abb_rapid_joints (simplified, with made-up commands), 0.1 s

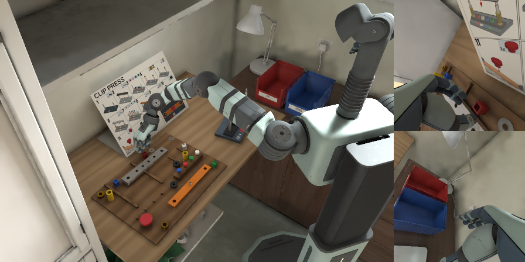R joints 171 67 44 118 79 -12 -45, 428 -348 318, 0 0 -100, 100 0 0, 81, tips 13 -10 103, 18 89 104, 3 90 105, -11 90 102. L joints 111 28 -7 62 55 -38 48, 435 582 67, -11 -6 -99, 46 -89 1, 27, tips 13 -20 104, 20 -59 105, 5 -59 105, -8 -34 56. Torso joints 756. Base. Camera -575 667 1091, 69 -21 -69, -30 -95 0
T_ROB_R: MoveAbsJ [171.2,67.4,43.9,117.6,79.0,-11.7,-45.3], v10, fine, tool0;
T_ROB_R: g_MoveTo 80.6;
T_ROB_R: Set_thumb [12.6,-10.4,103.3];
T_ROB_R: Set_index [17.7,89.0,104.3];
T_ROB_R: Set_middle [3.3,89.6,105.3];
T_ROB_R: Set_ring [-10.5,89.9,102.2];
T_ROB_L: MoveAbsJ [111.5,27.9,-7.3,61.6,54.6,-38.4,47.8], v10, fine, tool0;
T_ROB_L: g_MoveTo 26.6;
T_ROB_L: Set_thumb [12.7,-19.6,104.5];
T_ROB_L: Set_index [19.7,-58.7,105.1];
T_ROB_L: Set_middle [5.1,-59.1,105.1];
T_ROB_L: Set_ring [-8.4,-33.9,55.8];
Set_torso [755.6];
Set_base [0.0,0.0,0.0];

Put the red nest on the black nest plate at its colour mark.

T_ROB_L: MoveAbsJ [108.9,28.2,-6.6,60.1,53.9,-38.0,49.2], v150, fine, tool0;
T_ROB_L: g_MoveTo 26.8;
T_ROB_L: Set_thumb [12.9,-20.0,104.7];
T_ROB_L: Set_index [19.7,-58.6,105.1];
T_ROB_L: Set_ring [-8.4,-33.9,55.9];
Set_base [0.1,0.0,0.0];
